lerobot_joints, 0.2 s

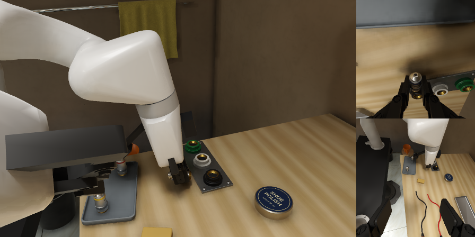R joints 10 -50 -20 147 32 75 -100, 338 -249 289, 17 71 -69, 98 -9 15, 89. L joints 104 46 -75 119 54 48 171, 500 30 48, 21 -1 -98, 17 98 3, 23. Camera 415 -402 409, 18 86 -48, 97 -22 -4
{"right_j1.pos": 9.6, "right_j2.pos": -49.9, "right_j3.pos": -20.0, "right_j4.pos": 147.0, "right_j5.pos": 32.0, "right_j6.pos": 75.4, "right_j7.pos": -99.7, "right_grip.pos": 100, "left_j1.pos": 104.5, "left_j2.pos": 46.1, "left_j3.pos": -75.5, "left_j4.pos": 118.9, "left_j5.pos": 53.6, "left_j6.pos": 48.1, "left_j7.pos": 171.1, "left_grip.pos": 26}

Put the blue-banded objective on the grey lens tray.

{"right_j1.pos": 9.6, "right_j2.pos": -49.9, "right_j3.pos": -20.1, "right_j4.pos": 147.0, "right_j5.pos": 32.0, "right_j6.pos": 75.4, "right_j7.pos": -99.7, "right_grip.pos": 100, "left_j1.pos": 96.5, "left_j2.pos": 45.8, "left_j3.pos": -74.0, "left_j4.pos": 108.4, "left_j5.pos": 46.3, "left_j6.pos": 63.4, "left_j7.pos": 173.0, "left_grip.pos": 0}
